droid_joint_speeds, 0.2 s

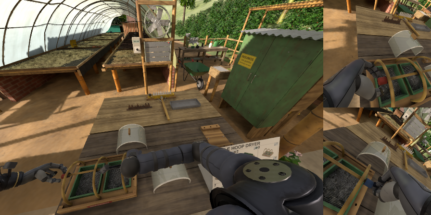R joints 39 21 -75 110 6 -99 92, 449 -30 149, 2 5 -100, 95 -30 0, 0, tips 14 41 124, 23 48 125, 6 51 125, -10 41 61, -22 40 55. L joints 43 41 -38 48 99 -75 -11, 564 314 149, -44 -62 -65, -90 28 34, 32, tips 15 -24 124, 24 -70 125, 7 -70 125, -10 -40 65, -22 -39 59. Torso joints 912. Base. Head -28 38. Camera 126 -41 776, 69 -37 -62, -48 -88 0

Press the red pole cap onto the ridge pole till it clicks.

[0.00, 0.01, 0.00, 0.02, 0.00, -0.01, 0.00, 1.00, 0.004, 0.005, 0.001, 0.000, 0.000, 0.000, 0.000, 0.000, 0.000, 0.000, 0.000, 0.000, 0.000, 0.000, 0.000, -0.09, 0.17, -0.03, 0.39, -0.19, 0.24, 0.00, 0.70, 0.000, -0.002, 0.000, 0.000, -0.007, 0.000, 0.000, -0.005, 0.000, 0.000, 0.000, 0.000, 0.000, 0.000, 0.000, 0.000, 0.000, 0.000, 0.00, 0.00, 0.00]
